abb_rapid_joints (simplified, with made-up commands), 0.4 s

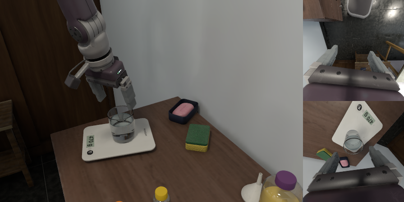R joints 63 3 63 98 -104 -5 85, 227 -475 154, 19 -18 -97, 69 72 0, 93. L joints -32 36 -7 107 0 44 32, 413 -33 289, 0 0 -100, 0 100 0, 94. Torso joints 877. Camera -402 -450 509, 84 -17 -51, -23 -97 -6
T_ROB_R: MoveAbsJ [63.3,3.2,63.3,97.9,-103.9,-5.3,84.9], v10, fine, tool0;
T_ROB_R: g_MoveTo 92.8;
T_ROB_L: MoveAbsJ [-32.1,36.1,-7.1,106.6,0.0,44.5,32.0], v10, fine, tool0;
T_ROB_L: g_MoveTo 94.0;
Set_torso [876.7];

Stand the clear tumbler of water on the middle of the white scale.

Stop;
